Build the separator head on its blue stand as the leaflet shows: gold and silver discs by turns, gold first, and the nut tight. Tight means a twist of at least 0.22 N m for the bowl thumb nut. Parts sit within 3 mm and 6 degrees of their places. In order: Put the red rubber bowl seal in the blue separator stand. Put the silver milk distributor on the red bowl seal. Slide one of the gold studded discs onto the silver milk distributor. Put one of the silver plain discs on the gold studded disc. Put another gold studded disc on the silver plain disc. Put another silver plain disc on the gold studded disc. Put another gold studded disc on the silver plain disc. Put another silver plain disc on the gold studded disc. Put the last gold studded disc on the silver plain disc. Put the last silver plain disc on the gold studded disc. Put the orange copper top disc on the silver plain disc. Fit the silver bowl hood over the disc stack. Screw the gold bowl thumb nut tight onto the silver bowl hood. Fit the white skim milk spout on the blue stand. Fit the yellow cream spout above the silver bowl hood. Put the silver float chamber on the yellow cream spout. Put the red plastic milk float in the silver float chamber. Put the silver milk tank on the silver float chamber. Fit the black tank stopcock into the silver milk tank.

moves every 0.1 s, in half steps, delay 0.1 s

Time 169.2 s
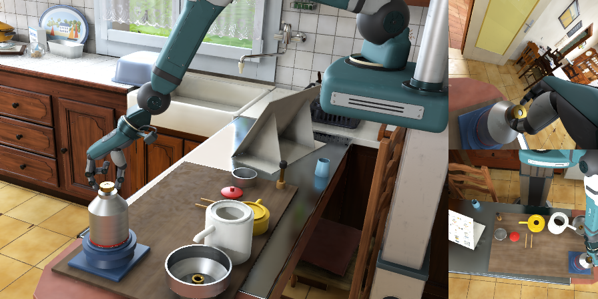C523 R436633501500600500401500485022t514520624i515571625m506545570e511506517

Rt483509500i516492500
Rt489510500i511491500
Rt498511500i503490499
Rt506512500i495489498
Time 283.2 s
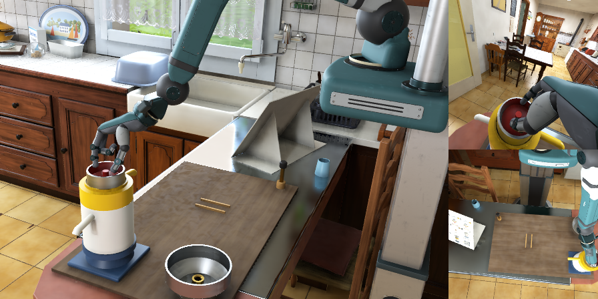C523 R437618502480588457409500542025t515519624i515575625m507544574e515495520

R558468472500494500500
R580496461500490500500
R592520453500488500500
R596534452500486500500
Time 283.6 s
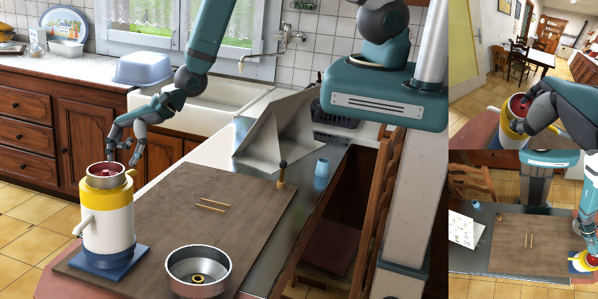C523 R450615497482588457407499538026t515519624i515575625m507544574e519489518

R594544452500486500500
R592550453499486498500
R588558454499486498500
R584562455499486498500
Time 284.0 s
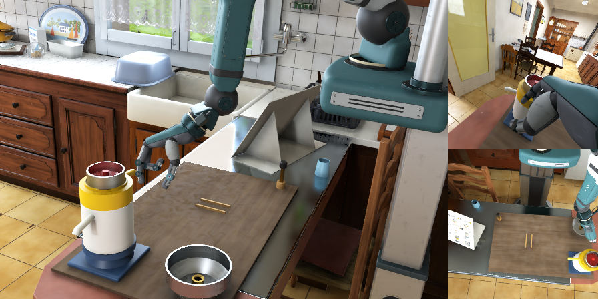C523 R469624488486588455404500529026t515519624i515575625m507544574e519492511

R579572459500486500500
R572580464498486501500
R563588469500488500500
R556594471499490498500
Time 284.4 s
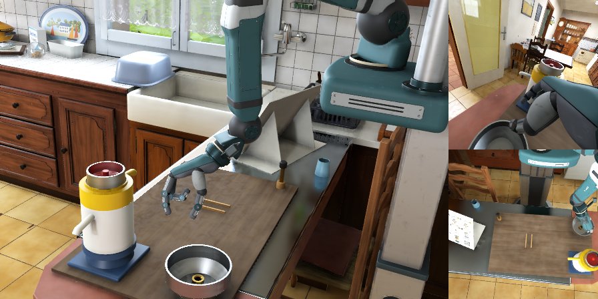C523 R486641480491588454402500518026t515519624i515575625m507544574e515509500

R543596477500492500500
R535594484500494500500
R524576490500496500500
R513554494500498500500
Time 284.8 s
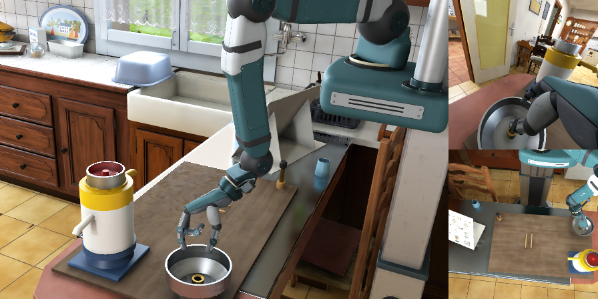C523 R493658476494588454401500514026t515519624i515575625m507544574e514524495

R505528496
R502510499
hold
hold
hold
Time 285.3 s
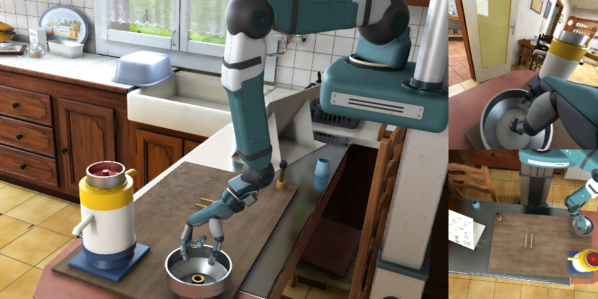C523 R494664475494588453401500513026t515519624i515575625m507544574e514532494

R498516501
R498536501
R499552503
R501556502
